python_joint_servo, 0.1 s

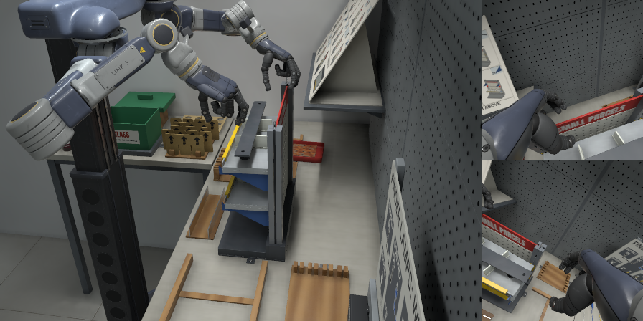R joints 86 84 -62 131 84 -82 46, 376 -247 454, 1 17 -99, 100 0 1, 56, tips 15 11 124, 24 82 125, 6 82 126, -10 40 66, -21 39 59. L joints 47 78 -78 120 52 -75 82, 470 74 413, 7 -39 -92, -100 -7 -4, 51, tips 15 -14 125, 24 -80 126, 6 -80 126, -10 -40 66, -22 -40 59. Torso joints 833. Base. Camera 617 -1228 912, -18 85 -50, 98 18 -4
right.servo_j([1.503, 1.468, -1.085, 2.284, 1.462, -1.429, 0.810])
right.gripper.move(0.056)
right.move_thumb(0.015, 0.011, 0.124)
right.move_index(0.024, 0.082, 0.125)
right.move_middle(0.006, 0.082, 0.126)
right.move_ring(-0.010, 0.040, 0.066)
right.move_little(-0.021, 0.039, 0.059)
left.servo_j([0.828, 1.353, -1.360, 2.097, 0.907, -1.318, 1.427])
left.gripper.move(0.051)
left.move_thumb(0.015, -0.014, 0.125)
left.move_index(0.024, -0.080, 0.126)
left.move_middle(0.006, -0.080, 0.126)
left.move_ring(-0.010, -0.040, 0.066)
left.move_little(-0.022, -0.040, 0.059)
torso.move(0.833)
base.move(0.000, 0.000, 0.000)

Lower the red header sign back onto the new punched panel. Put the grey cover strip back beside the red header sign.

right.servo_j([1.470, 1.480, -1.100, 2.294, 1.435, -1.429, 0.852])
right.move_index(0.024, 0.083, 0.125)
right.move_little(-0.021, 0.039, 0.058)
left.servo_j([0.824, 1.457, -1.341, 2.170, 0.979, -1.453, 1.426])
left.gripper.move(0.055)
left.move_thumb(0.015, -0.011, 0.125)
left.move_index(0.024, -0.082, 0.126)
left.move_middle(0.006, -0.082, 0.126)
left.move_little(-0.021, -0.039, 0.060)
torso.move(0.831)
